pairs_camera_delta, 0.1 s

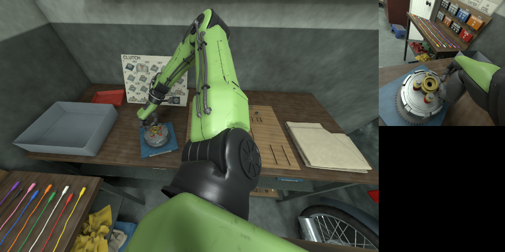R -202 5 651, 0 72 69, -83 38 -40, 0, tips 16 35 107, 19 56 109, 7 45 63, -10 43 56. Base. Head -66 52. Camera 610, 0 -61 -79

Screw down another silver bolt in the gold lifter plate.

position x=+1 y=+0 z=+0 thumb thumb_x=+0 thumb_y=+2 thumb_z=-1 index index_x=+0 index_y=-3 index_z=-1 middle middle_x=+0 middle_y=+0 middle_z=+0 ring ring_x=+0 ring_y=+0 ring_z=+0 | base forward=+0 left=+0 turn_left=+0.0
